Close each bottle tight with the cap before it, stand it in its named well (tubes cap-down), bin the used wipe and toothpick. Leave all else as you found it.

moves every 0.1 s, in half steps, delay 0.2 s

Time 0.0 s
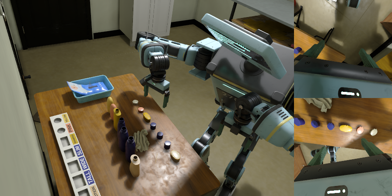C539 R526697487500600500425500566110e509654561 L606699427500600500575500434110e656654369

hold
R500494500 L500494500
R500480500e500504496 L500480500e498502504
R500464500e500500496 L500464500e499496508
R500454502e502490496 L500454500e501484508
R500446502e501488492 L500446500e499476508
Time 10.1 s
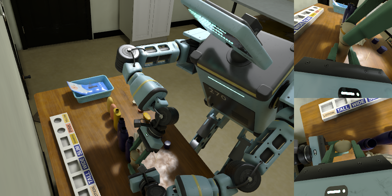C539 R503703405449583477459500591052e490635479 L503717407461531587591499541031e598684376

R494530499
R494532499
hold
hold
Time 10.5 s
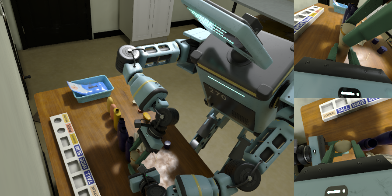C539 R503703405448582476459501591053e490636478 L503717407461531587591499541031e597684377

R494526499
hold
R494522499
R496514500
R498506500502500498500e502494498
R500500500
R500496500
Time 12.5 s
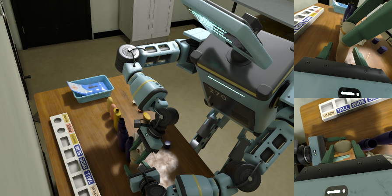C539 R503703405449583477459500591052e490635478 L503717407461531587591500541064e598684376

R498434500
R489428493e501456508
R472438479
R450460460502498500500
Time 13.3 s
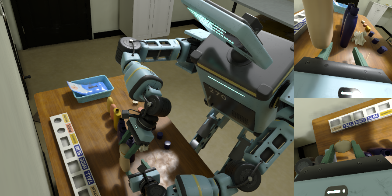C539 R490685395450583477458500591052e490627479 L503717407461531587591500541064e598684376

R409506430e524520454
R413514434498496500500e529526449
R422534439e537540442
R440542455498498502500e533538449
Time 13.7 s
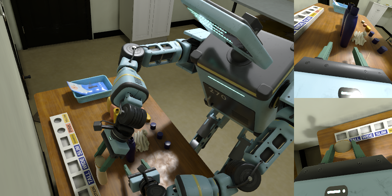C539 R470685380451584476456500590052e494629471 L503717407461531587591500541064e598684376

R466540475498498502500
R485526489
hold
R500504498
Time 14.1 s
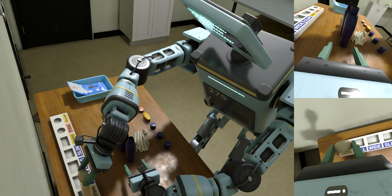C539 R459692372450583474454500589052e501637461 L503717407461531587591500541064e598684376

R500502500
hold
hold
hold
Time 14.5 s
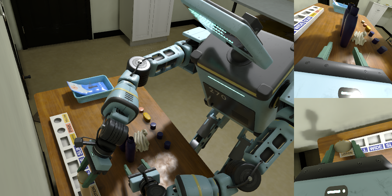C539 R459693371450583474454500589052e501638460 L503717407461531587591500541064e598684376

R498502496500500502500
R495506494498502504500
R497510494498502504500
R498510498
R500514500
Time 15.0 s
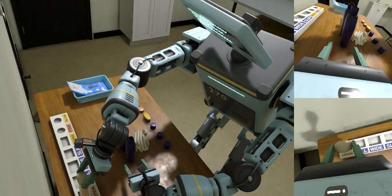C539 R458694371449582474455500589052e502638460 L503717407461531587591500541064e598684376

R500520500
R500524500
R500522500
R500516500
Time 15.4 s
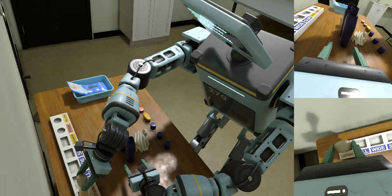C539 R458697370448582474455500589052e502640459 L503717407461531587591500541064e598684376

R500510500
hold
R500502500
hold
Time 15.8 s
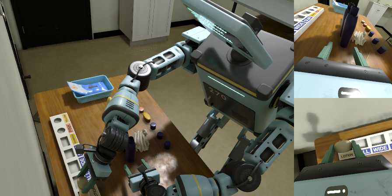C539 R458700370448581474455500589052e503642459 L503717407461531587591500541064e598684376

hold
R500500500500500500513
hold
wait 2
R502496502
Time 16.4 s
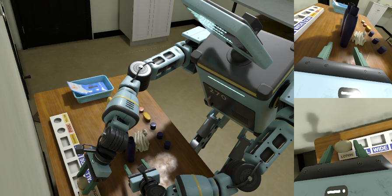C539 R458701370448581474455500589065e503643459 L503717407461531587591500541064e598684376

R517482512506492501500
R534462525512484501500
R558436543520470502500e462442550
R576420557530456501487e463428558
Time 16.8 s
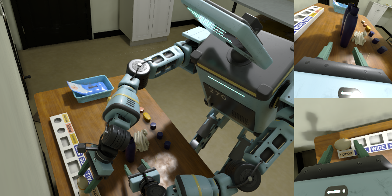C539 R461698372449582474451497587065e501641460 L503717407461531587591500541064e598684376

R585438568536444501500e469434555
R587472572542436500500 L502496502502500502500
R585494574542430498500 L505480508506496503500
R586502576540428496500 L507464513508494503500
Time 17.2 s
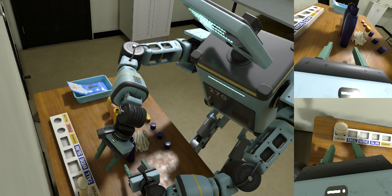C539 R477685385456587477425479563052e494628472 L503717407461531587591500541064e598683376

R586500576538428496500e486476542 L509462511508494503500
R588500576536426495500e489478535 L507474509506496503500
R587502574533424493500e491484531 L504488504
R585502574529424493500e491488531
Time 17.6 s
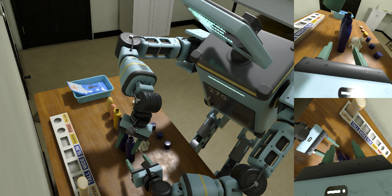C539 R496685401468593484405469509052e490623481 L505710410457525587590500544064e603687374

R585500574527424491500e492490527
R588502576527422489500e492496525 L500500500
R588514576523422488500e492502523
R588530576521422486500
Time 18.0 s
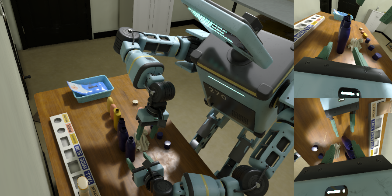C539 R514686417480598490416478451052e488620488 L505709410457524587590500545064e604687373

R583556573517424486500
R579580567515428487500
R561590553511444489500e495552490
R544590538505462491500e499550488 Le502496498
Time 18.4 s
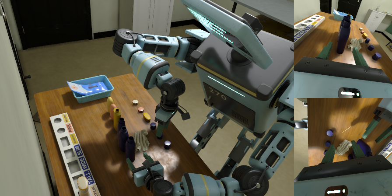C539 R533695433494600496455494411052e486623492 L505709410457524587590500545064e605688373

R524572520501478494500
R509548507502492498500
R500520500
hold
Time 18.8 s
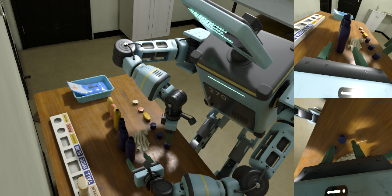C539 R541712440500600500479500402052e486634489 L505709410457524587590500545064e605687373

hold
R500508502 L493502507500506500500
R502518504 L486502517500512500500
R500534504 L479498534
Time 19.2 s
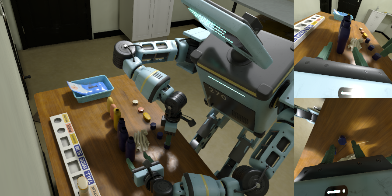C539 R541713440500600500479500402052e486636489 L505709410457524587590500544064e605687373

R500546502 L478500546
R502548500 L477500550500500500500
R500542500500500500460 L479500550500500500460
R498528500500500500460 L483500538500500500460
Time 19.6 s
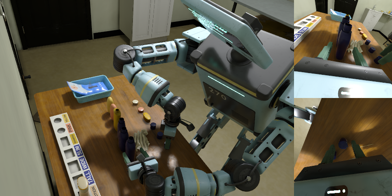C539 R541721441500600500479500402052e486641488 L501709418462524589592500540064e598685378

R500512500500500500460 L490500521500500500460
R500502498500500500463 L495500509500500500460
L498500502500500500464
R500500500 L500500500
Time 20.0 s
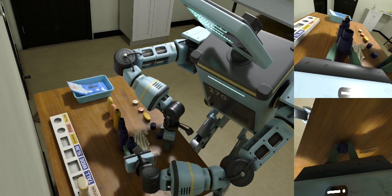C539 R541726441500600500479500402028e486645488 L497709425462524589592500539036e595685382

hold
R500496500
R500490500
R498468498500498500500
R492446497500494500500e495458509
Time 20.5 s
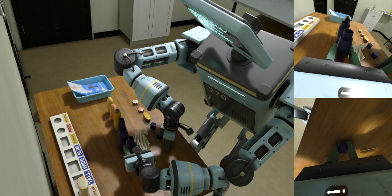C539 R541726441500600500479500402028e486645488 L497709425462524589592500539035e594685383

R477426490500484500500e494442517
R458414482500474500500e491436531
R439408474500460500500
R425408467502452498500
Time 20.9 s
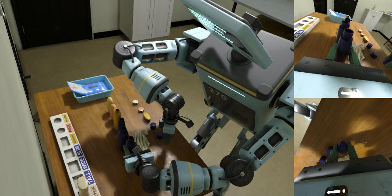C539 R538713439500600500487500401028e485637490 L497709425462524589592500539035e594685383

R418412463502448498500
R418422463500446500500
R418442462498444500500e501480512
R418466462500444500500e500490504
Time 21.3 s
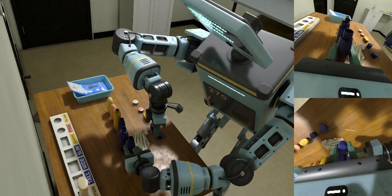C539 R519692431500600500527500404028e484624499 L497709425462524589592500539035e594685383

R422486465500448500500e501500494
R433496468498454500500
R452500476498468500500
R469500487500480502500
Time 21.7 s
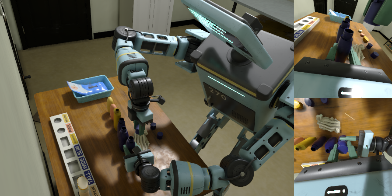C539 R503687423501600500561500421028e485624498 L497709425462524589592500539035e594685382

R485502495500490502500
hold
hold
R500500500
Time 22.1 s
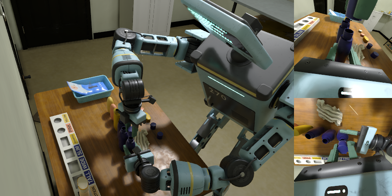C539 R498687422500600500568500427028e485625497 L497709425462524589592500539035e594685382

hold
R500506500
R500514502
R500522502
R500526500
R500528500
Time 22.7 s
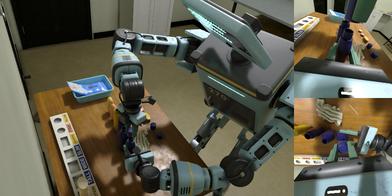C539 R498689422500600500568500427028e485626497 L497709425462524589592500539035e594685382

R500526500
R500522500
R500520500500504500500
R500512498500522500500e500498500
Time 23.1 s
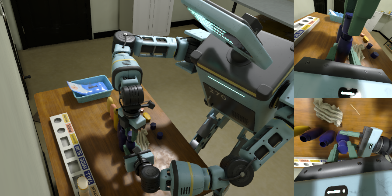C539 R498695422500600500568500427028e484629497 L497709425462524589592500539035e594685382

R500506498500546500500e502496496
R500506498500576500500
R500506500500600500500e500498500
R500506500500610500500
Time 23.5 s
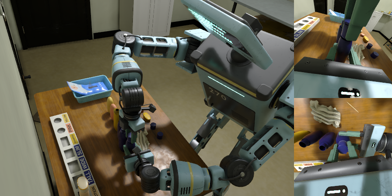C539 R498696422500600500555500416028e484629496 L497709425462524589592500539035e594685383

R500506500502612500500e502492496
R500506500502612498500
R500506500502612500500
R500506500502610500500e500496498
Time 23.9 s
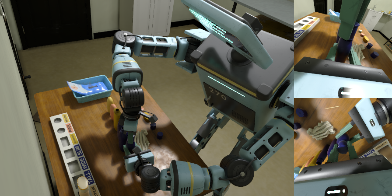C539 R498696422499600500471500404028e484627496 L497709425462524589592500539035e594685383

R500506500502612498500
R500504500502614498500e502494500
R500504500502612498500
R500504500502612500500e502490500
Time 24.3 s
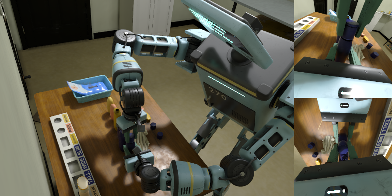C539 R498696422499600500415499447028e485626496 L497709425462524589592500539035e594685383

R500504500502612500500
R502504500500612498500
R500504500500612498500e502494498
R502504500500612498500
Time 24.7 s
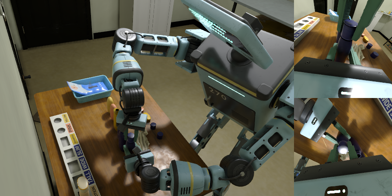C539 R498696422499600500404499527028e485625496 L497709425462524589592500539035e594685383

R502504500500612498500
R502504500500612498500e502492498
R502504500500612498500
R502502498500612498500e503490494
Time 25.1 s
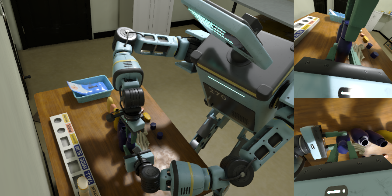C539 R498697422499600500454499589028e485623495 L498709425462524589592500539035e594685382

R502502498500612498500
R502502498500612498500e502492500
R502502498500608498500
R502502498500588498500
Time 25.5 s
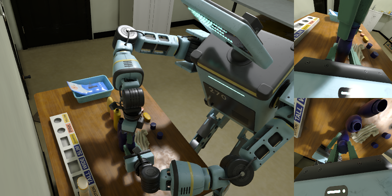C539 R498697422499600500534500594028e486621495 L498709425462524589592500539035e594685383

R502502498500562498500e502494498
R502502498498534498500
hold
hold
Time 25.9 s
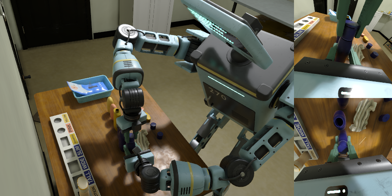C539 R498697422500600501586500552028e486619494 L498709425462524589592500539035e594685383

R502502498500500498510
hold
hold
hold
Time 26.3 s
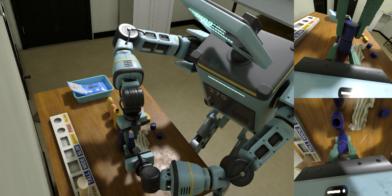C539 R498697422500600501587500550038e486619494 L497709425462524589592500539035e594685383

R500498500498496500500
R500500500498478500500
R500500500500454500500
R500500502500424500500e498506502
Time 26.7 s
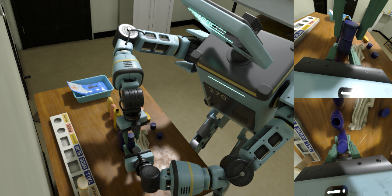C539 R499697422500600500586500551038e486619494 L497709425462524589592500539035e594685383

R498500500500402500500
R498500500498392500500e498506502
R498500500498390500500
R500498500498388500500
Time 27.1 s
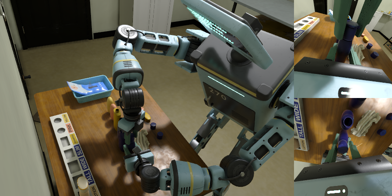C539 R499697422500600500550500587038e486621495 L497709425462524589592500539035e594685383

R500500502500390500500e498510500
R500500502500390500500
R500500500500388500500e500504498
R500502500500388500500
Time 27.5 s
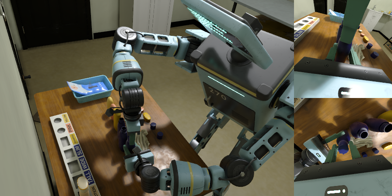C539 R498697422500600500470500595038e485623495 L497709425462524589592500539035e594685382

R500500498498390500500
R500500500498388500500e498508502
R498500500500388500500
R498498500500390500500e500504498
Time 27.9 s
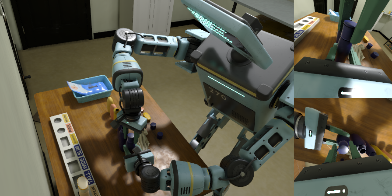C539 R498697422500600500409500542038e485625496 L497709425462524589592500539035e594685382

R500500500500390500500
R500500500498388500500e498504502
R500502500498388500500
R500500500500390500500e498504504
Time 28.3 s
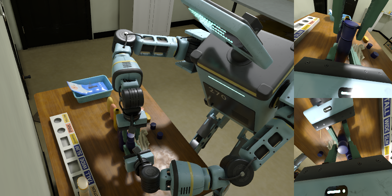C539 R498697422500600500412500452038e485627496 L497709425462524589592500539035e594685383

R500500500500392500462
R500498500500406500500
R500500500498426500500e500498500
R498500500498456500500
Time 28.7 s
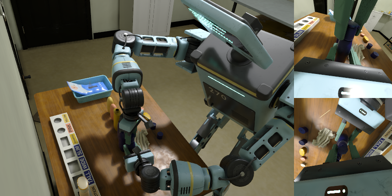C539 R498697422500600500473500404028e484628496 L497709425462524589592500540035e594685383

R498500498500486500500
R498500498500506500500
R500500498500520500500
R500500500500552500500
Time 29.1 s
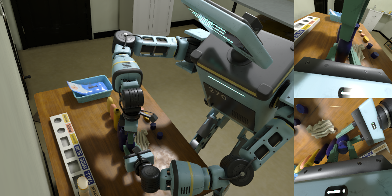C539 R498697422500600500499500400028e484628496 L497709425462524589592500540035e594685383

R500500500500584500500
R498500500500602502500e500494500
R498500500500608502500
R500500500502610500500e500492498
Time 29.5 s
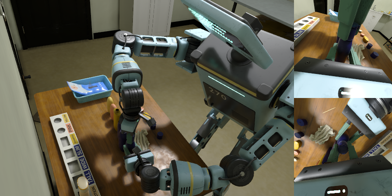C539 R498697422500600500455500411028e484628496 L497709425462524589592500539035e594685383

R500500500502612500500
R500500500502610500500e502492500
R500502500502610500500
R500500500502612500500e502490500
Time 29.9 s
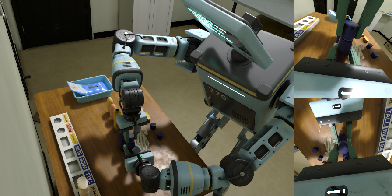C539 R498697422500600500407500462028e485627496 L497709425462524589592500539035e594685383

R500500500502612500500
R502500500502610500500e502492498
R502500500502610500500
R502500500500610498500e502490500
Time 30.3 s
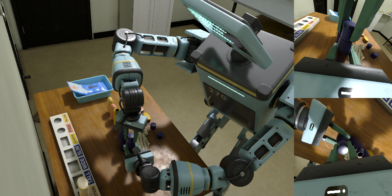C539 R498697422499600500414499552028e485625496 L498709425462524589592499539035e594685383

R502502500500612498500
R502500500500612498500e502490500
R502500498502608498500
R502500498500602498500
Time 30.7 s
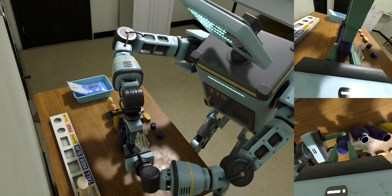C539 R498697422499600500470500595028e485623495 L498709425462524589592500539035e594685382

R502500500500594498500e502494498
R500500500500570500500
R498500498500548500500
R500500498500524500500
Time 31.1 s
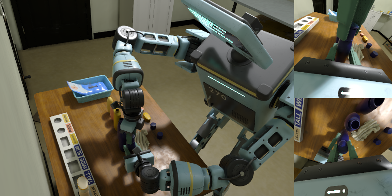C539 R499697422500600500541500591028e486622495 L498709425463524590593500538035e594685383

R500500500500510500500
hold
hold
R498502500500504500515
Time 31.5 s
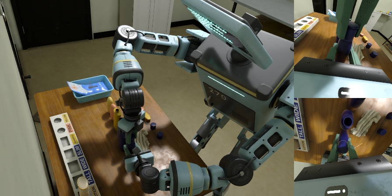C539 R499697422500600500559500581028e486621495 L498709425463524590593500538035e594685383

hold
R500500500
hold
R500500500498490504500
